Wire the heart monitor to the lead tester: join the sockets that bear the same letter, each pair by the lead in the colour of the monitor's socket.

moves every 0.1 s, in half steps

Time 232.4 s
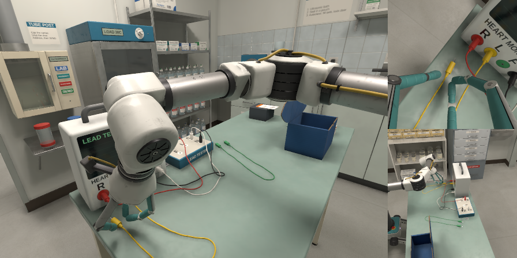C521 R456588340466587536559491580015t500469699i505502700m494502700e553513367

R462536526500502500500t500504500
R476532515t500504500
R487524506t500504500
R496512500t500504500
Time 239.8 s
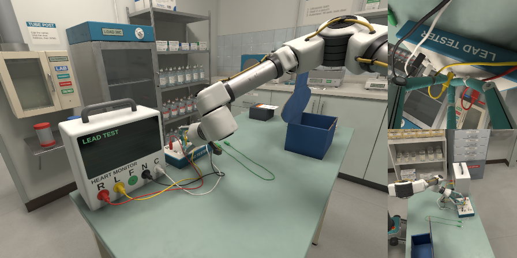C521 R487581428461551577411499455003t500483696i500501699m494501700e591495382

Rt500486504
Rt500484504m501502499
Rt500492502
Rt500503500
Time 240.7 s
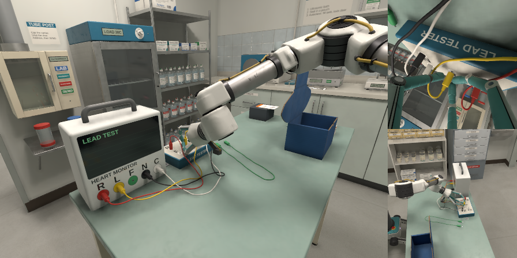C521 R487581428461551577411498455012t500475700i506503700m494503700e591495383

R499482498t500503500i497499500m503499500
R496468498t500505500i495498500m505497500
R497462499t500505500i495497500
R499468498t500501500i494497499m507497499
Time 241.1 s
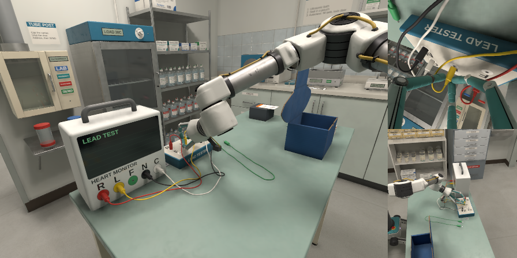C521 R487577428461551577411498455008t500479700i505502701m495502701e592493382

R503478501t500507498i489494495m511495495
R506490501t500514495i480490490m519490490
Rt500519493i473487486m526487486
R504502500t500512496i478491490m522491490
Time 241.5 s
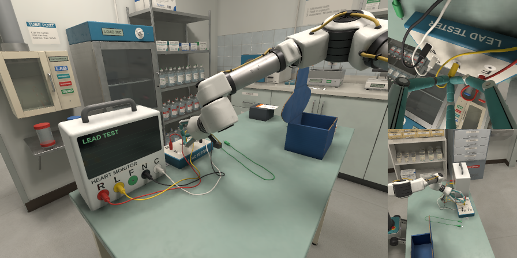C521 R487575429461551577411498455001t500487697i503499699m496498700e593492382

R503510498t500505499i485494494m516495493
R502518496t500500501i489496496m512497496
R502526496m513497495
R502534496t500501500
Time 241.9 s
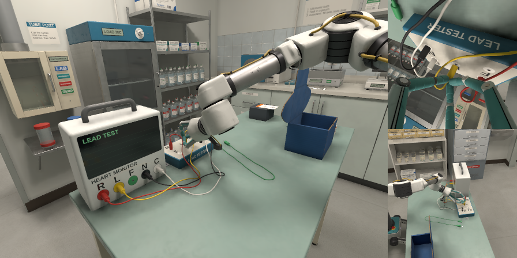C521 R487576428460550577411498455003t500486698i499499698m492499701e593493382

R503536498
R505538497t500503499i493495497m518496493
R502538499t500504499i493494497m520495493
R499528503t500505499i492494496m522494492
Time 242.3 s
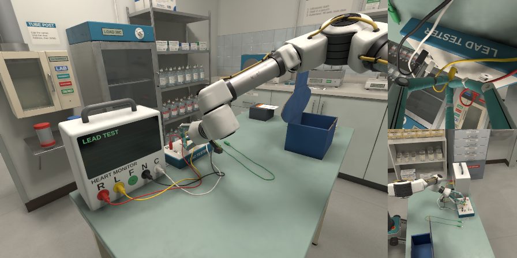C521 R488578428460549577411499455006t500486697i496500697m490499702e592495383

R499510503t500506499i491492496m524493491
R501496502t500507499i490492495m525492490
R501492502t500508498i488491494m526491489
Rt500509497i486490493m527491488
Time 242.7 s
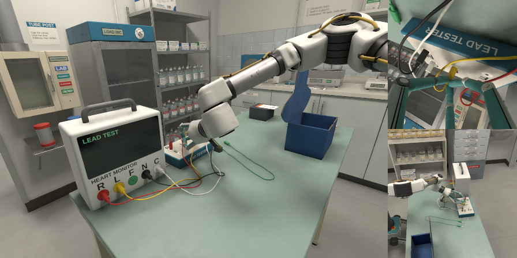C521 R488578428461551577411499455004t500487697i497500697m491499702e592494382

Rt500510497i485490492m528490487
Rt500511496i483489491m529489486
Rt500512496i482488490m530488485
Ri481488490m531488485
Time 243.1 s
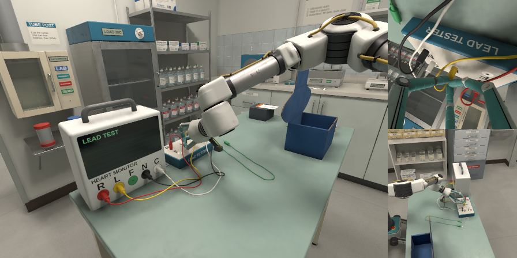C521 R488578428461551577411499455003t500487697i497500698m491499701e593494382

Rt500494500i508503502m503504498
Rt500495499
Rt500496499
Rt500492501i505502502
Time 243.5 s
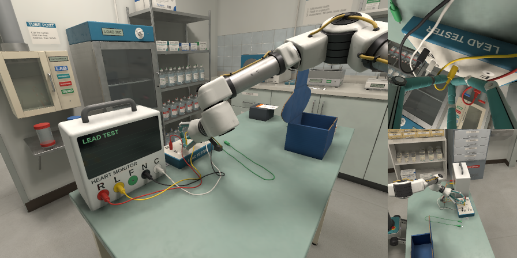C521 R488578428461551577411498455007t500483696i504503699m492503700e593494382

Rt500489502i506501502
Rt500489502i506500501
Rt500491501i505499501
Ri501498500
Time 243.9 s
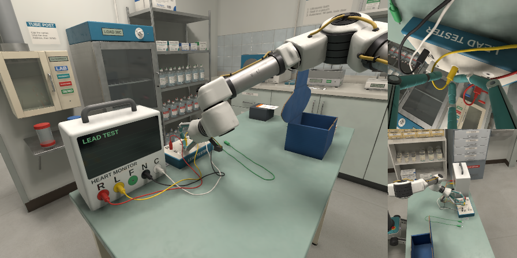C521 R488578428461551577411498455019t500469698i510504701m494503700e593494382

Ri497499499
Ri494499498
Ri491499497
Ri490499497
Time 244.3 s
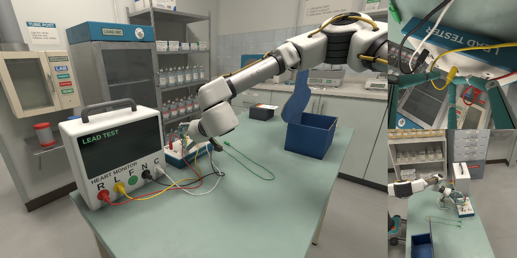C521 R488578428461551577411498455017t500468698i504504699m494503700e593494382

Ri492498498
Rt500498501i499499500
Rt500497501i502499501
Ri503500501
hold
Ri503499500
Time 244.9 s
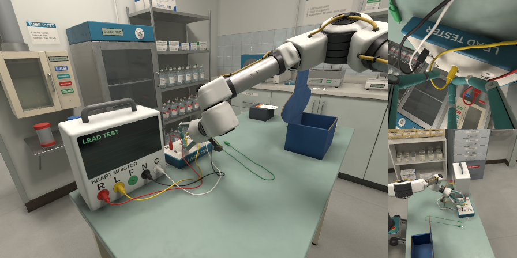C521 R488578428461551577411498455019t500466699i505504700m493503700e593494382

R502486492i503498500
R507464481i503497499
R515444479493508512500i501497499
R528438485478524528500i499500500
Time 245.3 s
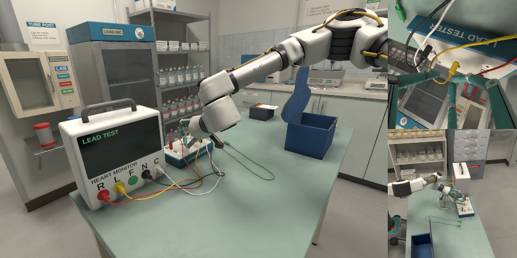C521 R489573426461551576410495457020t500466699i508501699m494503700e594492382

R539444499462542548500i498502500
R552456514446558565500t500499500
R558462525439568575500i499501500
R563466529435572580500
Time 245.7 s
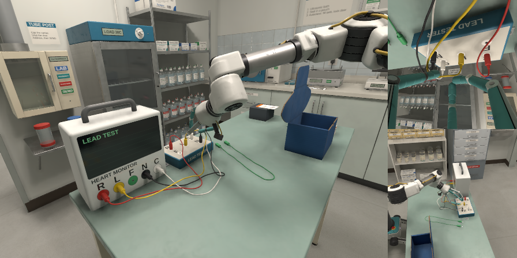C521 R497566428465560572411456493019t500466699i506503699m494503700e606493384

R565476527435576580500e586540516
R564488523436580579500e577540513
R565502520439584575500e567538509
R566516517438588570500
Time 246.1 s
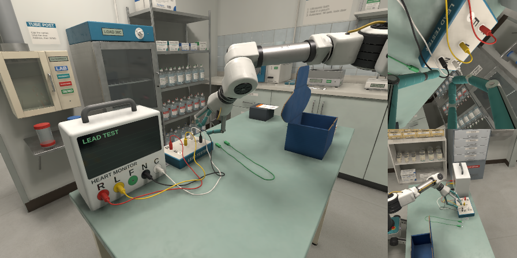C521 R508566432467569564446431547020t500465699i506503699m494503700e619499387

R567526516439592567500
R567532516439594565500
R569536515439594565500
R572538516441596564500
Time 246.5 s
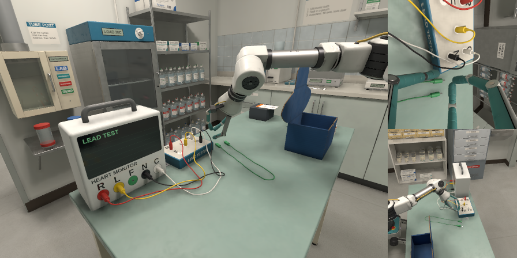C521 R519572434471579554505445583020t500465699i506503699m494503700e628506387

R575546517442596561500e568542495
R576552515444594554500
R571556514452584544500
R559550510462566534500
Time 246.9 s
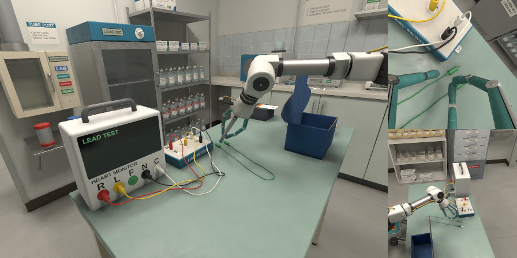C521 R531581437471585544559479578020t500465699i506503699m494503700e638512386

R539534506475546523500
R523518502
hold
hold
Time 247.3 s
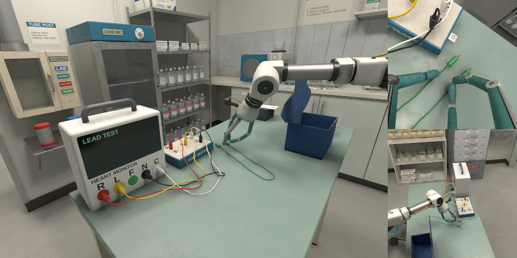C521 R535585437471586541571491569020t500465699i506503699m494503700e642515386

hold
hold
R483500511
R468504525
R454510536499498498500
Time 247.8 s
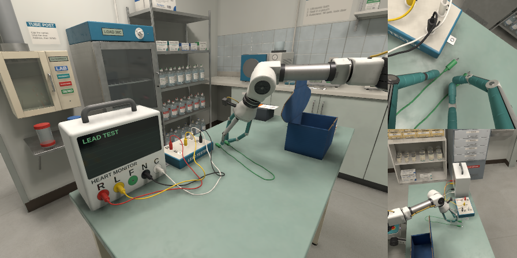C521 R532585440471586541571491570020t500465699i506503699m494503700e640515386

R454516539
R466522529
R480526517502498499500
R492532505
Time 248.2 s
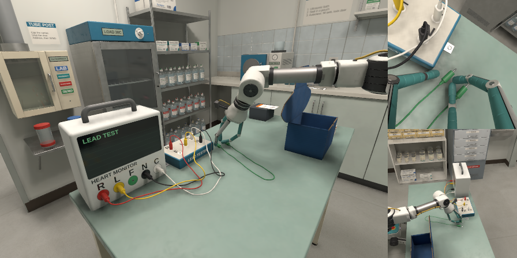C521 R526589445472587540570490570020t500465699i506503699m494503700e633516388

R498530501
R499522498501500502500
hold
hold
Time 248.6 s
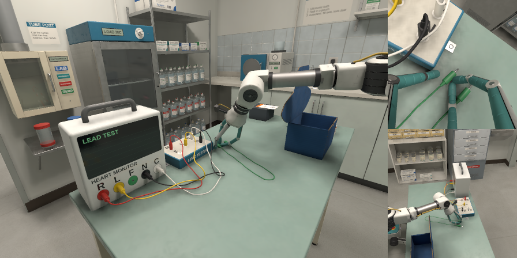C521 R526593445471586541570490571019t500466699i506503699m494503700e632517388

Rt500498501
Rt500496502
Rt500496502
Rt500504500i496498500m504498500
Rt500506500
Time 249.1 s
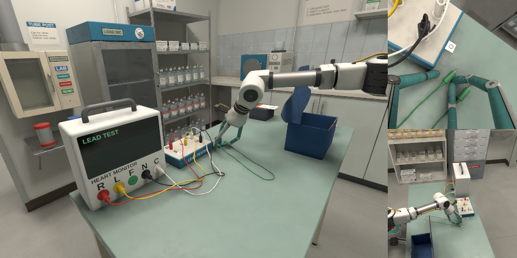C521 R526593445470586541570491571018t500466700i506503699m494503700e632518388

hold
Rt500505500
R503502498t500505500
Rt500505500
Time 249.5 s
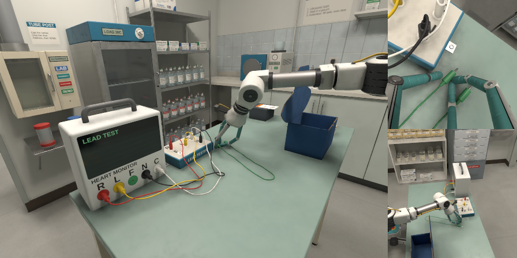C521 R526593445470586541570491571013t500472700i505502700m495502700e632518388

Rt500505500
Rt500505500
Rt500505500
Rt500506498i490495496m511495496
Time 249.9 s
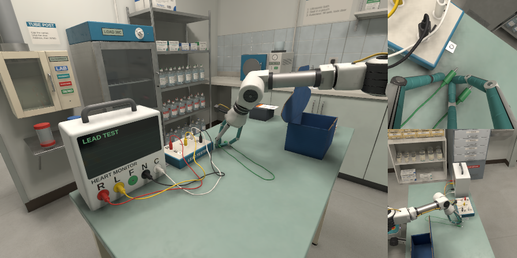C521 R526593445470586541570491571009t500477700i505502700m495502700e632518388

Rt500518494i475486487m525486487
Rt500529488i462479476m538479476
Rt500530488i459478474m540478474
Ri459478474m540478474
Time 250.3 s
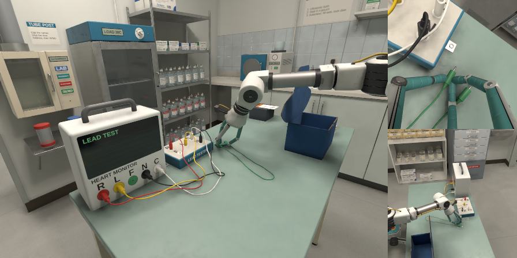C521 R526593445471586541570490571004t500482697i505501700m498501699e632518388

hold
Rt500524491i462479477m536479477
R501494497t500527490i459477474m539477474
R502472496502498499500e503486498
R503442493503494498500t500524491i462479477m536479477
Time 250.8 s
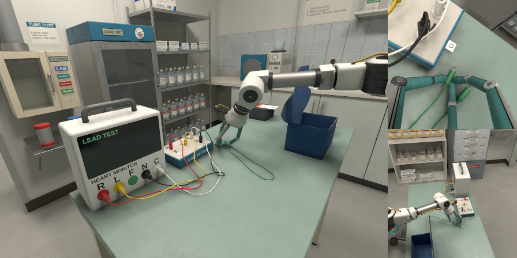C521 R526593445471587541570490571004t500482697i505501700m498501699e632517388

R504406491507490496500t500518494i469484483m529483483
R503386486507484493500
R496384483513472487500
R486392478521460482500
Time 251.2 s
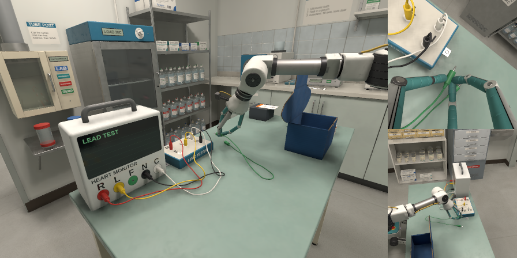C521 R527577444470586542564485575004t500482697i505502700m498501700e634512387

R472410471536438470500
R459422465546420461500
R451434460555406453500e480468498
R445438459559402451500e480466498
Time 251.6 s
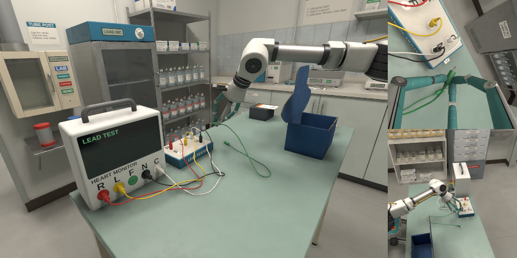C521 R521564440468581549526458587004t500482697i505501700m498501700e632507387

R444442457560400450500t500520494i467482482m531482482e482470497
R444446457559400448500t500523492i464480479m535480479e483474496
R439458453562402444500t500526490i460478475m538478475e475474497
R434472449565404442500t500528489i459478474m540477474e464476499
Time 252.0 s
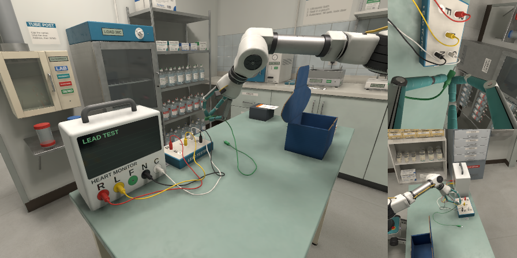C521 R512555434461574555466433566004t500482697i505501700m498501699e629501386

R429490444567410438500e451470498
R423502438571414436500t500520493i467482481m532482481
R419514433572416435500t500518494i469484483m529483483
R417520432574418434500
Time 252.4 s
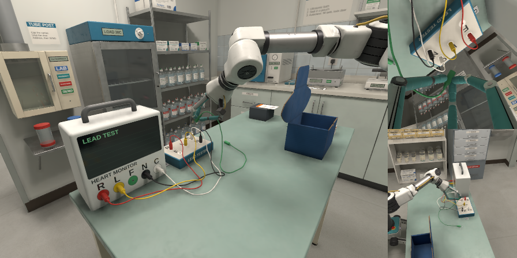C521 R500554425457565562422438511004t500482697i505501700m498502700e620496386

R417522432574418434500
R420522435572420435500t500520494i467482482m531482482e418462483
R432530441565430442500t500518494i469483483m529483483e419436469
R449540454555442453500e417420456
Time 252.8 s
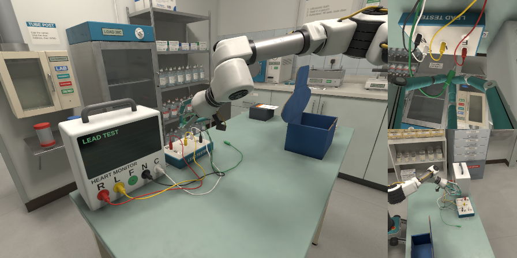C521 R486558415450556566414476455004t500482697i505501700m498501700e606489383

R472558471541458464500e431440463
R491572482529472475500
R503578493520482483500
R507572496512488490500
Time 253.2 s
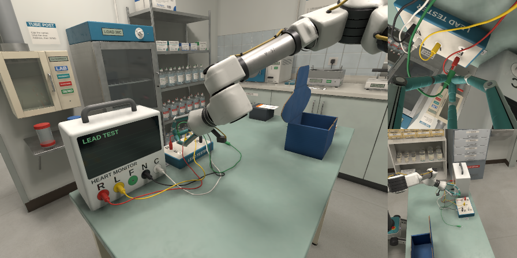C521 R482568412446552566423501436004t500482697i505501700m498501700e596483379

R508548497507494493500
hold
hold
hold
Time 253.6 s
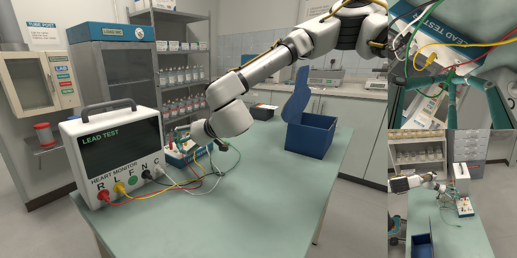C521 R483574412446551567425506434004t500482697i505501700m498501700e595485379

hold
R499502498499500503500
R499506498498500504500
R499512498
R501516497
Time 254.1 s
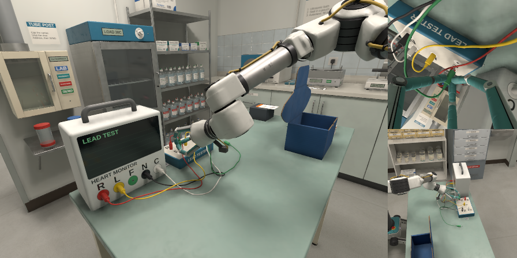C521 R483575412445551566425504434004t500482697i505501700m498501700e595486380

R501520497
R501520497
R501514497
hold
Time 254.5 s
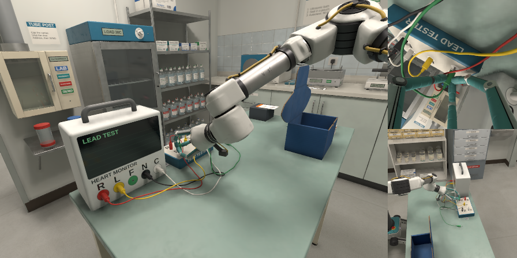C521 R483578412445551566425504434004t500481697i504501700m497501700e594488381

Rt500522492i466482480m533481480
Rt500525491i462480477m537479477
Rt500528489i459478474m540477474
hold
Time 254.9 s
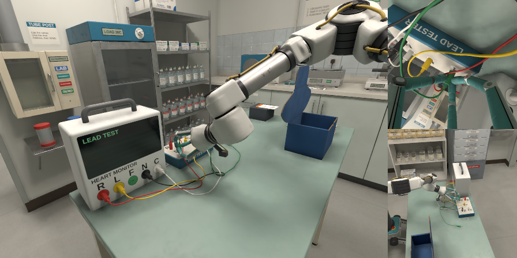C521 R483578412445551566425504434004t500482697i504501699m497501700e594488381

R501508497
R501518497t500527490m540477474
R501526497
R501526497
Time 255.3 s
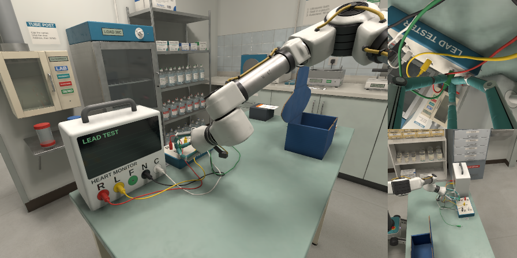C521 R483580412445550566425504434004t500482697i504501699m497501700e593489381

R502526496
hold
R502514499497500499500
R500496500m543478473
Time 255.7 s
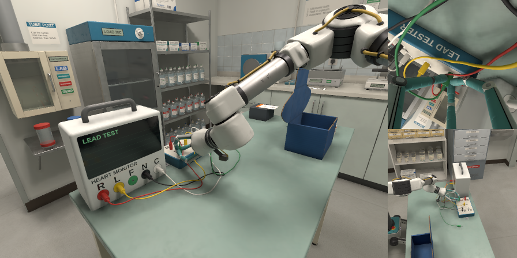C521 R483582412445550566425504434003t500482697i501501699m494500700e592490381

R500490500
R500490500
hold
Rt500524491i466480478m539480476
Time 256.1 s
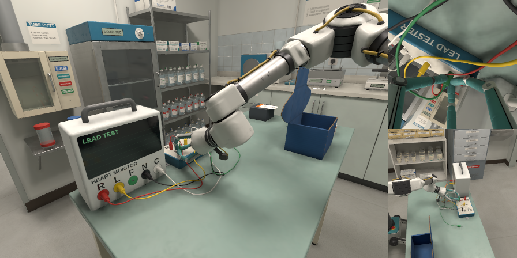C521 R483581412445551566425503434003t500483697i501501699m495501700e593490381

Rt500526490i464479476m541479474
Rt500527490i462478475m542478473
Rt500497499i492496496m512495494
Rt500488500i504502500m499502499
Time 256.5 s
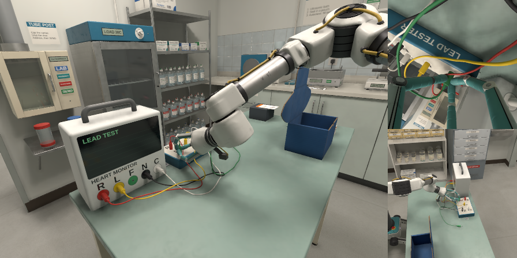C521 R483581412445551566425503434004t500482697i502501699m495501700e593490381

hold
Rt500487500i501502500
Rt500491501
Rt500495502
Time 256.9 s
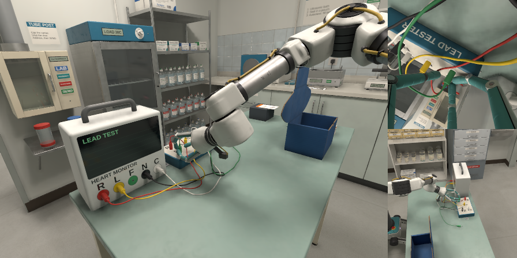C521 R483581412445551566425503434019t500466697i506503699m494503699e593489381

hold
Rt500500502
hold
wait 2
R512480481
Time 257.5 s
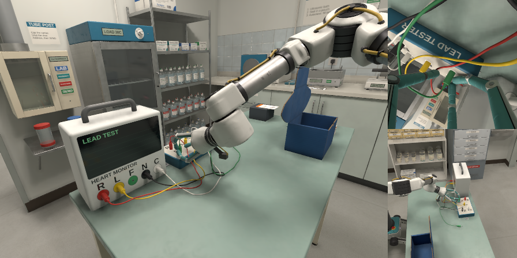C521 R483581412445551566425503434020t500465699i506503700m494503699e593489381

R522462467499502503500
R536446463492510510500
R542442473480524520500
R546448502462544536500
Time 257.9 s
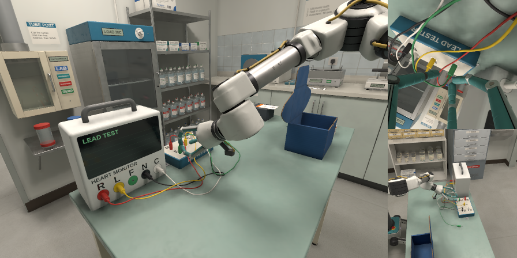C521 R489573407446552567420495440020t500464700i506503700m494503699e598486381

R545454526446562549500
R548456545436576560500
R548458553432580565500
R550460553431582567500
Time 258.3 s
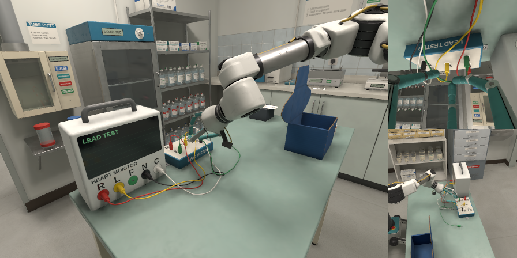C521 R497567414455559567413453484020t500464700i506503700m494503699e609490384

R552466552433584566500e564536514
R554478548436586567500e554532511
R557490544442590565500
R561506537448594564500
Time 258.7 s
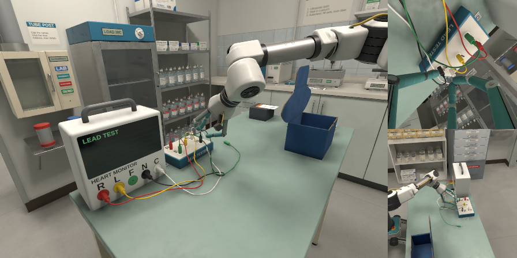C521 R506565422464568564442430542020t500464700i506503700m494503699e618495385

R565518535452598562500
R566526534453602561500
R566528534455604560500
R568528533455604560500e530532507
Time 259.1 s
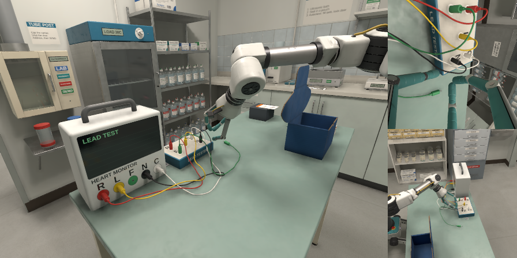C521 R517570428476574562501436577020t500464700i506503700m494503699e623501387

R569530534455604560500
R572532535458604560500
R575536535461604558500
R577546536465604553500
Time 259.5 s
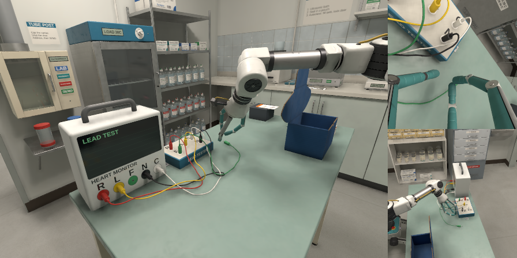C521 R530576434484582555562465570020t500464700i506503700m494503699e629506387

R576550537471598547500
R565548532476582537500e528530499
R551536524484562527500e522518498
R532520513491538515500
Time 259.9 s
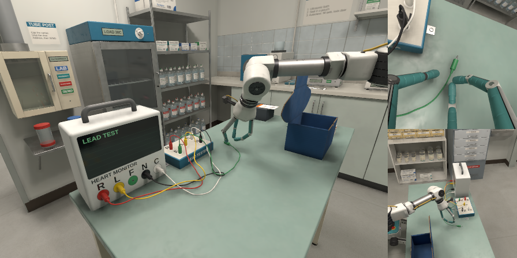C521 R540584439490586550592488538020t500464700i506503700m494503699e635511387

hold
hold
hold
hold
R494506516503488501500t500503500i497499500m503499500
